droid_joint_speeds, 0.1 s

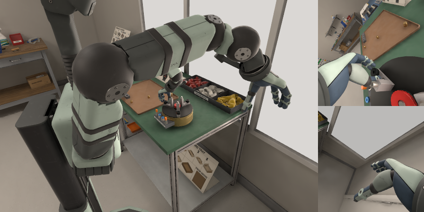R joints 168 24 26 92 45 -35 -29, 525 -250 458, 0 0 -100, 100 0 0, 81, tips 13 -10 103, 18 89 104, 3 89 105, -11 90 102. L joints 125 5 -8 99 37 -38 97, 420 408 111, 0 0 -100, 59 -80 0, 28, tips 13 -19 105, 20 -59 106, 5 -60 106, -8 -34 55. Torso joints 798. Base. Camera 181 -625 762, 16 83 -54, 97 -23 -7

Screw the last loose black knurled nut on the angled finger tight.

[0.01, 0.01, 0.00, 0.01, 0.00, 0.00, 0.00, 0.00, 0.000, 0.000, 0.000, 0.000, 0.000, 0.000, 0.000, 0.000, 0.000, 0.000, 0.000, 0.000, -0.23, 0.31, 0.11, -0.66, 0.29, -0.93, 0.69, 0.65, 0.000, 0.000, 0.000, 0.000, 0.000, 0.000, 0.000, 0.000, 0.000, 0.000, 0.000, 0.000, 0.000, 0.000, 0.000, 0.00]
